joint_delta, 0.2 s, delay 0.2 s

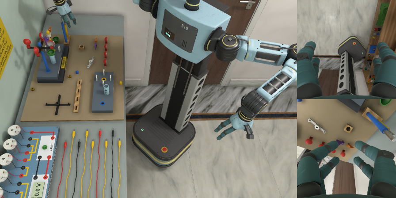R joints 101 92 -101 78 -91 103 -93, 327 -603 240, -23 4 -97, -20 -98 0, 30, tips 19 -23 131, 19 23 131, -19 23 131, -19 -23 131. L joints 74 124 -80 130 -85 82 -33, 251 469 239, 0 0 -100, 77 -64 0, 112, tips 19 66 131, 19 -66 131, -19 -66 131, -19 66 131. Torso joints 819. Base. Camera 941 525 1139, -48 -38 -79, -70 71 8

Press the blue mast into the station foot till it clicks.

R543403462200494521417501t500500500i500500500m500500500r500500500 L500499499500499500500500 B500500500
